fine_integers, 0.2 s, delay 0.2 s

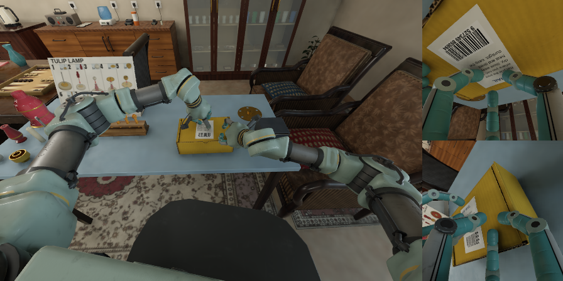R 558 20 96, 71 45 -54, -45 -30 -84, 21, tips 0 -19 146, 16 8 146, -16 9 146. L 605 115 100, 39 -16 -91, -6 98 -20, 32, tips 0 25 146, 21 -11 148, -20 -11 147. Base. Head 9 47. Camera 84 2 543, 68 11 -73, 16 -99 -1
55846,2031,9631,-19401,10473,-5811,2070,0,-1863,14633,1589,763,14633,-1634,928,14615,60525,11489,9999,-1321,27336,-2630,3220,0,2475,14643,2121,-1147,14765,-2045,-1144,14667,0,0,0,1594,8279

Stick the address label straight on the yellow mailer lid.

55879,1933,7403,-19483,10658,-5694,4945,0,-1870,14632,2299,3774,14894,-1935,2915,14914,55583,10893,8866,-1404,27534,-2686,4191,0,3161,14928,2782,-1442,14902,-2039,-1133,14671,-13,-8,-5,1584,8276
